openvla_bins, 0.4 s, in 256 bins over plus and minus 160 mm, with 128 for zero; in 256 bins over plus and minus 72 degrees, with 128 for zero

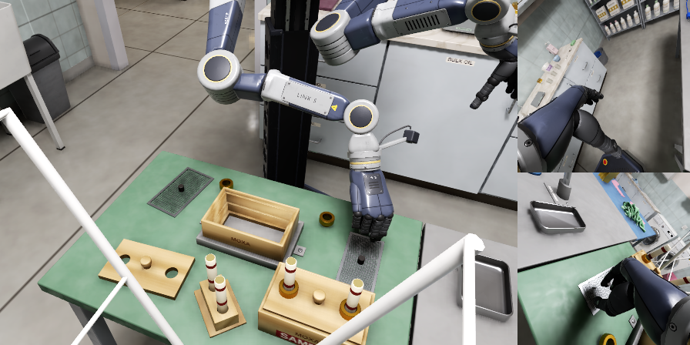R 233 120 821, -1 75 66, 17 65 -74, 12, tips 15 27 124, 15 66 125, 6 43 75, -10 40 66, -22 40 59. L 500 -153 821, -2 77 63, -94 20 -28, 96, tips 15 12 123, 21 -106 124, 4 -106 125, -13 -107 122, -28 -104 102. Base. Camera 682, 1 -75 -66

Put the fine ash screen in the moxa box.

115 147 107 128 128 127 34 128 128 128 128 128 128 128 128 128 128 128 128 128 128 128 128 128 128 128 128 128 255 128 128 128 128 128 128 128 128 128 128 128 128 128 128 128 128 128 128
